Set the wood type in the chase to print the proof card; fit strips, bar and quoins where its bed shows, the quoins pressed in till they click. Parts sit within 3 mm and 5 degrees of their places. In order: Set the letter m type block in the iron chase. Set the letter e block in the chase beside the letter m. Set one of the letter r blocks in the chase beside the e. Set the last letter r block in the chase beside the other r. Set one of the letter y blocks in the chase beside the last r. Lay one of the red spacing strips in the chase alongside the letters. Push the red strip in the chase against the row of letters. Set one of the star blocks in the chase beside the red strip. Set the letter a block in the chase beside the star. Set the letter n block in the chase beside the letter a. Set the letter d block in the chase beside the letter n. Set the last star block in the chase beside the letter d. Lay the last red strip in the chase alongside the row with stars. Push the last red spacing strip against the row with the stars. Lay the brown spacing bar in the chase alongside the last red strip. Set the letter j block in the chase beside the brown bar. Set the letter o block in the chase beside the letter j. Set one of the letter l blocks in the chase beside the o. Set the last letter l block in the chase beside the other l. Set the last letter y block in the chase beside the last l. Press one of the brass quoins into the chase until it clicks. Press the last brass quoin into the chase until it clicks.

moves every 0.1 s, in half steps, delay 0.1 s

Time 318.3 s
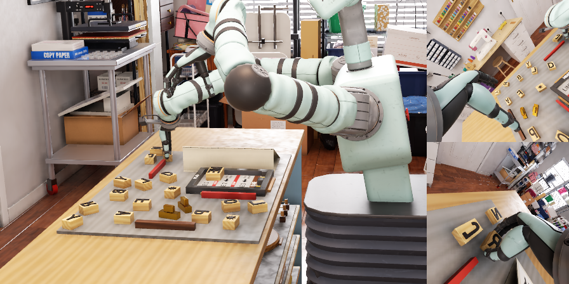C514 R464640768500600500493500600036t513514604i518563605m503563605e531583779 L487575660500600500598500478081t513510603i518411604m503410605e518558585

R509444488500494500500t501512498i500493499m500495499
R516418474500484500500
R532408446500468500500
R547418417501452498500
R557446398501440498500e508476507
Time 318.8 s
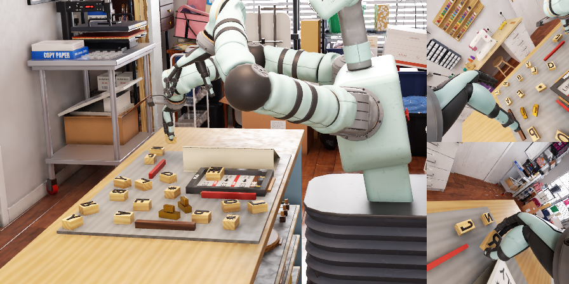C514 R470621757500600500470500595035t513515604i518563605m503563605e534570783 L487574660500600500598500478081t513510603i518411604m503410605e518558585

R561472387500434500500e501500503
R562488385498432499500
R562498385499432497500
R563510383499430497500
R562526385498432499500e480550475
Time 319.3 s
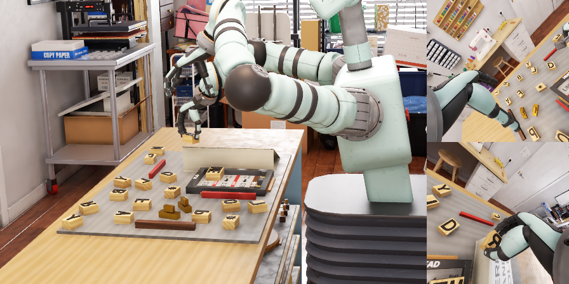C514 R487619725500600501419499558035t513515604i518563605m503563605e533571781 L487575660500600500598500478081t513510603i518411604m503410605e518558585

R555550397498440499500e479574472
R546566415498450499500e482584474
R532556446498466499500
R517534472498482499500
R509514488
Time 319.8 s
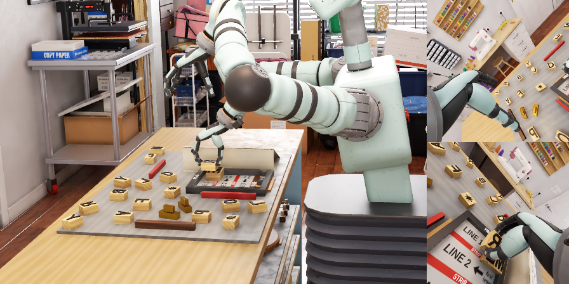C514 R496633706500600501403500522035t513515604i518563605m503563605e529587775 L487575660500600500598500478081t513510603i518411604m503410605e518558585

R505502498498498499500
hold
R504498501
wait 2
R502500501503498499500
R503506499507496498500
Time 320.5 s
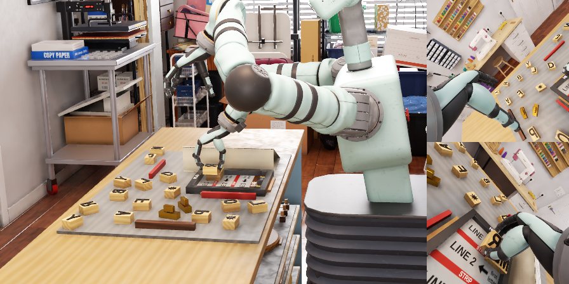C514 R497633706500600500402500521035t513515604i518563605m503563605e529588775 L487575659500600500598500478081t513510603i518411604m503410605e518558585

R504510500505496498500
R504512501
R502518505
R503520508
R504514506
